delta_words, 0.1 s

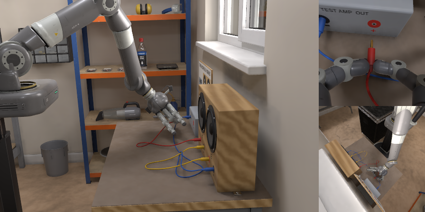R 69 474 1451, 67 74 6, 8 0 -100, 5, tips 0 -16 157, 30 126 156, 0 12 160, -30 125 156. Camera 537, -1 26 96, 100 3 0

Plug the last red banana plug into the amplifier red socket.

R right 23 down 6 cw 3 close 5t500513492i500502498m500479485r500502498
